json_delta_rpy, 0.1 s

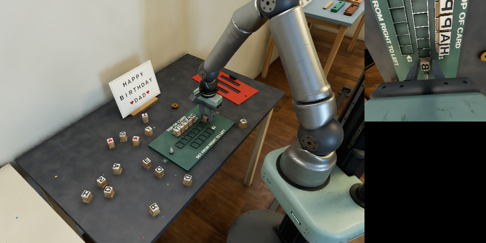R 196 -396 31, -1 0 -100, 50 -87 -1, 34. Base. Camera 594 367 786, -26 -69 -68, -93 36 0

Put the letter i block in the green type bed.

{"arm": {"position": {"x": -1.0, "y": -1.2, "z": 6.6}, "rotation": {"roll": 0.0, "pitch": 0.0, "yaw": -0.5}}}
